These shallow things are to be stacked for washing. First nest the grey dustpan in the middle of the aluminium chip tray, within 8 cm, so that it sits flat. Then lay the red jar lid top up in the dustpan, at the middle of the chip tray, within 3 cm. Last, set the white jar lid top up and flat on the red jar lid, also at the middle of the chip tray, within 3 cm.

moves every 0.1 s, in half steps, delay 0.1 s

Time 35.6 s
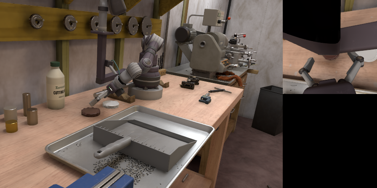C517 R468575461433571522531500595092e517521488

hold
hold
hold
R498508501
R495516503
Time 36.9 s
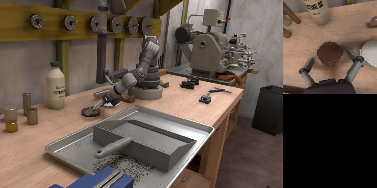C517 R464585462433571522531500595092e514529488

hold
R500500500500500500468
hold
hold
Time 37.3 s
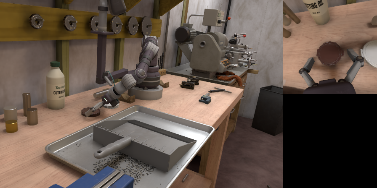C517 R464586462433571522531500595091e513529488

hold
hold
hold
hold
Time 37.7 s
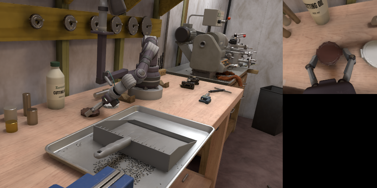C517 R464585462433571522531500595072e513529488

hold
hold
hold
hold
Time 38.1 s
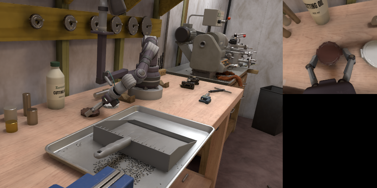C517 R464585462433571522531500595072e513529488

hold
hold
R502494499
R508486498
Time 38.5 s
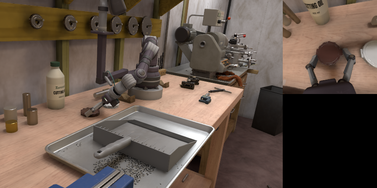C517 R464585462433571522531500595072e513529488

R516472496
R525458491
R532450484500494500500
R536450479500488500500
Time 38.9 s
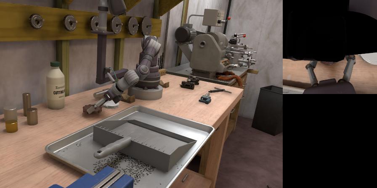C517 R467580460433571521530500595072e516525488

R539458468500476500500
R543468459500466500500
R545478454500458500500
R547482450500452500500
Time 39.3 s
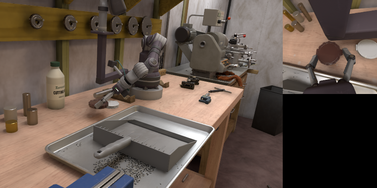C517 R474574455430571510514500599072e521519489

R546484448500450500500
R547486445500450500500
R547486445500450500500
R546486448500450500500
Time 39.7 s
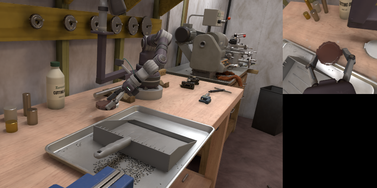C517 R482571446430570490486500599072e526516490

R546488448499450498500
R546492448499450498500
R546496448499450498500
R546500448500450500500
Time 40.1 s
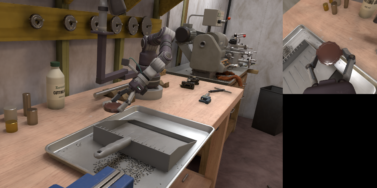C517 R489570438436571471459500591072e528514492

R546502448500450500500
R546504448500450500500
R546504448499450498500
R546508448499450498500
